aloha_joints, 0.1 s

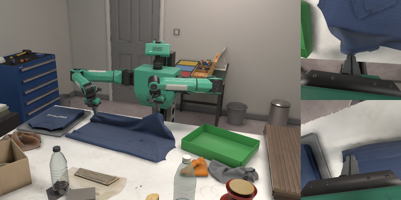R joints 98 64 -95 115 -71 101 -124, 447 -323 887, -31 2 -95, 6 100 0, 2. L joints 112 40 -97 107 -53 101 -115, 466 162 998, -34 2 -94, -6 -100 0, 3. Torso joints 495. Base. Camera 2028 739 1687, -87 -35 -35, -38 93 2
[1.958, 0.692, -1.689, 1.862, -0.934, 1.760, -2.007, 0.02, 1.710, 1.122, -1.653, 2.015, -1.236, 1.763, -2.162, 0.02, 0.495, 0.000, 0.000, 0.000]

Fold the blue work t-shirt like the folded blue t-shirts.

[1.977, 0.704, -1.701, 1.901, -0.915, 1.744, -1.988, 0.00, 1.711, 1.146, -1.649, 2.056, -1.230, 1.763, -2.145, 0.01, 0.495, 0.013, 0.000, 0.000]
